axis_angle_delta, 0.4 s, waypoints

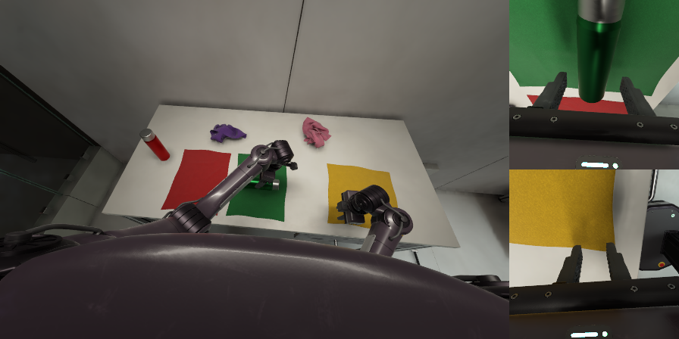R 351 -321 943, 9 0 -100, -100 0 -9, 32. L 469 16 966, 1 34 -94, -100 2 0, 72. Base. Head 5 60. Camera 122 4 1640, 50 4 -87, 9 -100 0

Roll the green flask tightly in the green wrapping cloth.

right position: -0.2 4.5 0.1; rotation: -0.06 1.00 0.05 1.0
left position: -1.9 1.6 -0.1; rotation: -1.00 -0.07 -0.01 2.9; gripper: 6.1
base: 0.0 0.0 0.0
head: 0.1 -0.1
